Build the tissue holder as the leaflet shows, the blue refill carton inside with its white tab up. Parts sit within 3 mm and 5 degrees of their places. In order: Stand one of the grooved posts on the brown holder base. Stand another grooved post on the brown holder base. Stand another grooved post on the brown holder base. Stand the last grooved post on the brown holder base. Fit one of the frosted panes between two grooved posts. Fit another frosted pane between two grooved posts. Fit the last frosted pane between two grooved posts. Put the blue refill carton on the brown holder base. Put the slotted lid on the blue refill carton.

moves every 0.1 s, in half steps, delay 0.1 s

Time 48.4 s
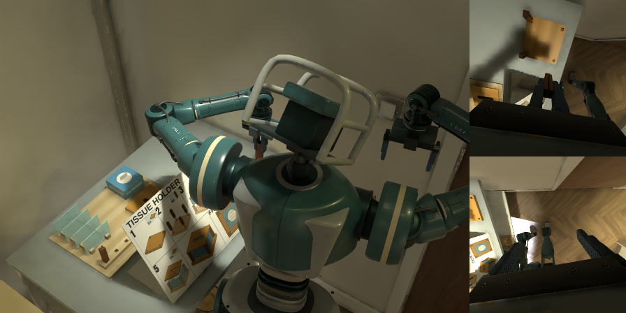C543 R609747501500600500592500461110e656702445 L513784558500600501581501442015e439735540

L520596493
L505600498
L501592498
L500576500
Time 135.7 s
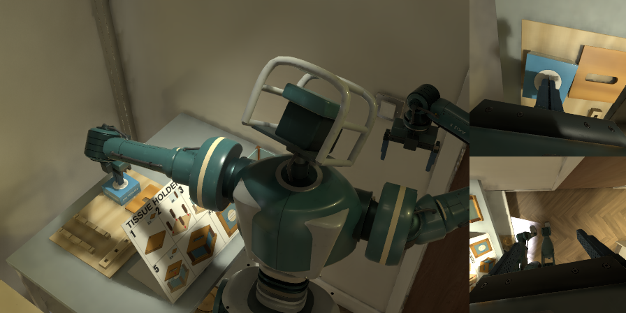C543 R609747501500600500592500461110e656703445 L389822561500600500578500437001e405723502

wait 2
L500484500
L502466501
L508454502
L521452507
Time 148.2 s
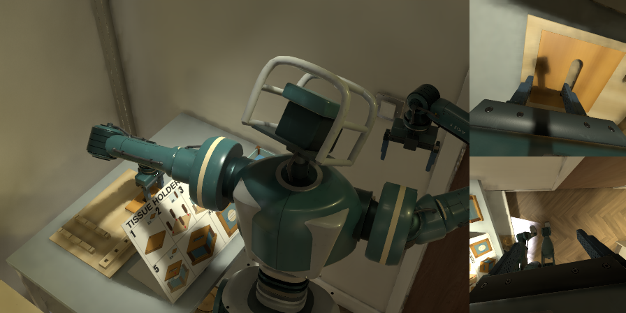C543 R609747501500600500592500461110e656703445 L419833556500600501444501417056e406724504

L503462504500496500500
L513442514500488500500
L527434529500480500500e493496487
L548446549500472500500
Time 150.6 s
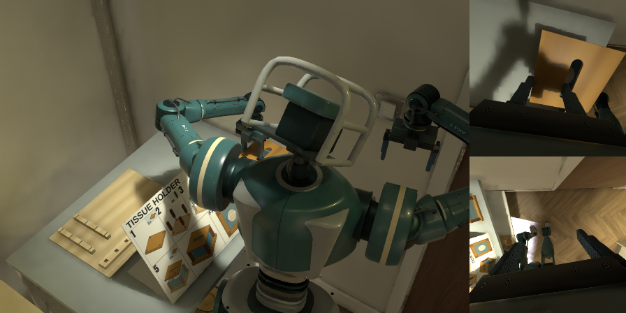C543 R609747501500600500592500461110e656703445 L506809581499600500580501440056e445734543

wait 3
L500500500
hold
hold
L495504493
L491508488
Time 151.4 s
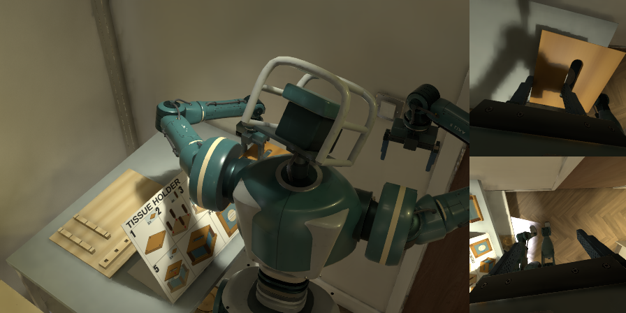C543 R609747501500600500592500461110e656703445 L506811581499600500580501440056e445735543

L489512487
L492512493
L497512496
L500512500
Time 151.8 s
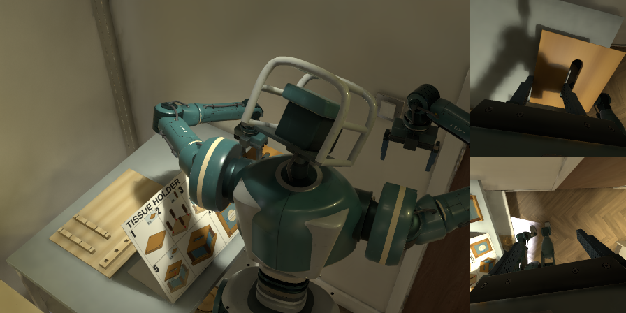C543 R609747501500600500592500461110e656703445 L504813579499600500580501440056e443736542

L500512500
L500512500
hold
hold
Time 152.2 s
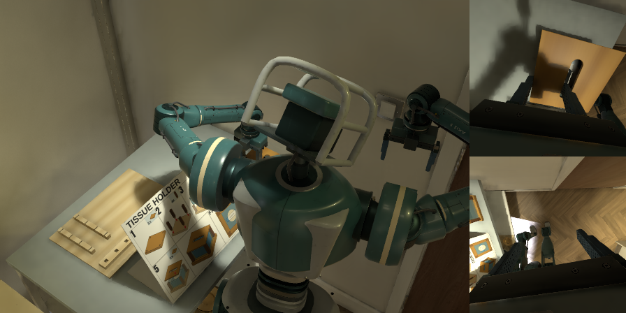C543 R609747501500600500592500460110e656703445 L504816579499600500580501440056e444737542

hold
hold
L500500500500498500510
L500500500500498500504
L500500500500500500500
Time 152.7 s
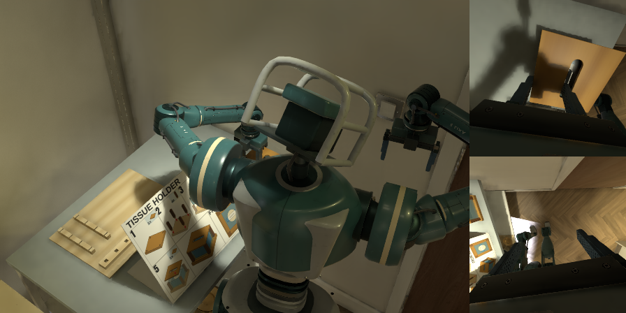C543 R609747501500600500592500461110e656703445 L504816579499600501580501440058e444737542

hold
L500498500
L500486500
L500470500
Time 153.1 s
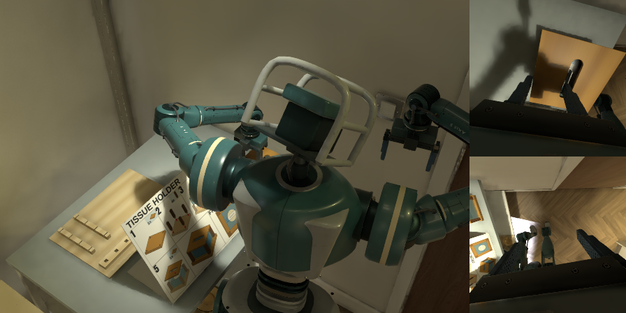C543 R609747501500600500592500461110e656703445 L504816579499600501580501440060e444737542

L500452500e491476500
L500440500e491472500
L499442502e493474501
L500452500
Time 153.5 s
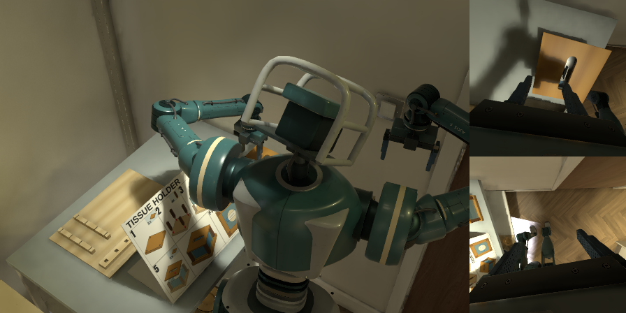C543 R609746501500600500592500461110e656703445 L504807579499600501580501440060e442733542

L500466500
L502476501
hold
L500496500
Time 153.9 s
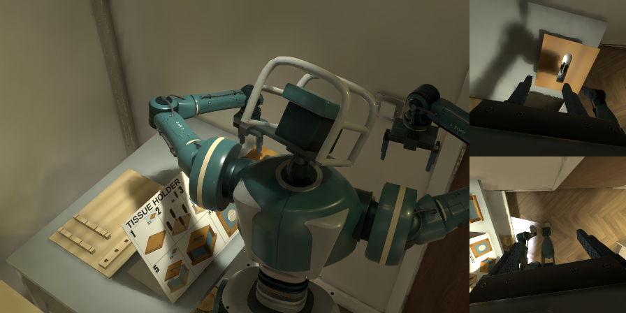C543 R609747501500600500592500460110e656703445 L504799579499600501580501440060e441730541

hold
hold
hold
hold
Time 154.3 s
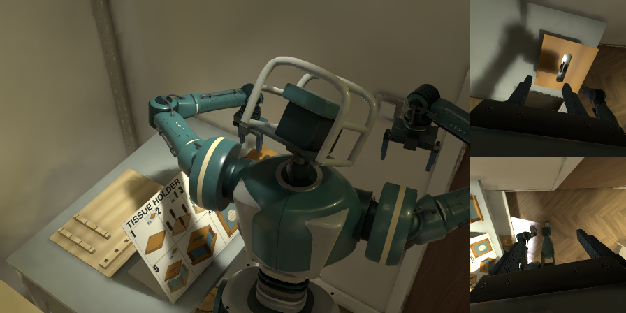C543 R609747501500600500592500461110e656703445 L504798579499600501580501440060e441730541

hold
hold
hold
hold
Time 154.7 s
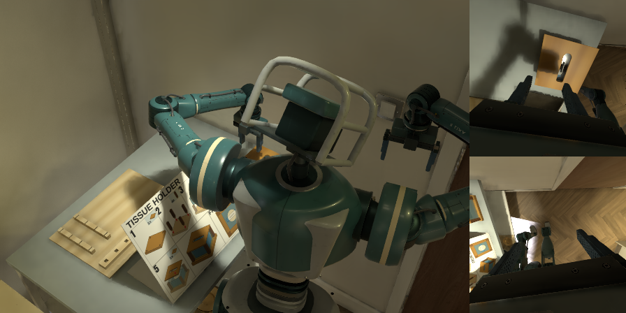C543 R609747501500600500592500461110e656703445 L504798579499600501580501440060e441730541

done
